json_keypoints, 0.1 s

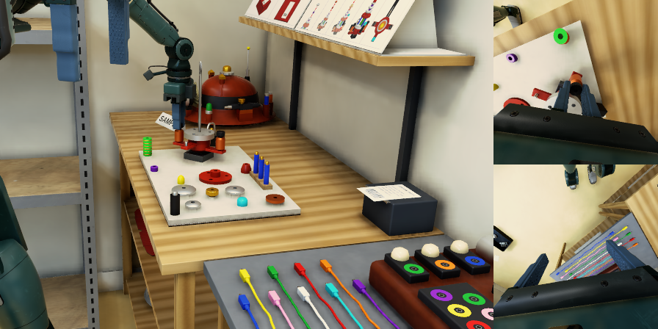R 381 -168 1176, 0 0 -100, 0 100 0, 110. L 183 732 865, 0 0 -100, 6 100 0, 21. Base. Camera 659 -739 1273, -18 93 -32, 98 20 4
{"right": {"points": [380.9, -168.5, 1296.2, 380.9, -233.5, 1176.2, 380.9, -103.5, 1176.2]}, "left": {"points": [183.7, 731.6, 984.9, 184.7, 752.4, 864.9, 182.1, 711.1, 864.9]}, "base": [0.0, 0.0, 0.000]}

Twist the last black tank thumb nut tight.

{"right": {"points": [381.1, -168.8, 1296.1, 381.0, -233.8, 1176.1, 381.0, -103.8, 1176.2]}, "left": {"points": [184.0, 731.3, 984.9, 192.7, 745.6, 864.9, 175.6, 716.8, 864.9]}, "base": [-0.1, 0.1, 0.000]}
